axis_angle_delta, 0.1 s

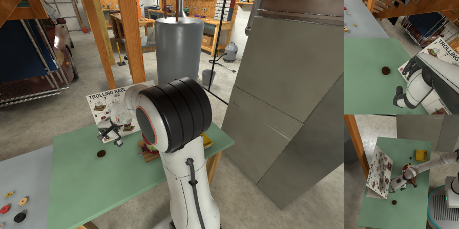R 637 81 93, 3 0 -100, 93 37 3, 28, tips 23 32 154, 23 101 156, 9 62 106, -14 57 94, -30 55 84. Base. Camera 12 109 722, 64 -43 -63, -56 -83 0

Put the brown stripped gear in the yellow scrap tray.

position: 1.7 3.9 -2.1; rotation: 0.06 0.02 1.00 12.0; gripper: 2.8; thumb: 0.0 0.0 0.0; index: 0.0 0.0 0.0; middle: 0.0 0.0 0.0; ring: 0.0 0.1 -0.1; little: 0.0 0.0 -0.1
base: 0.0 0.0 0.0
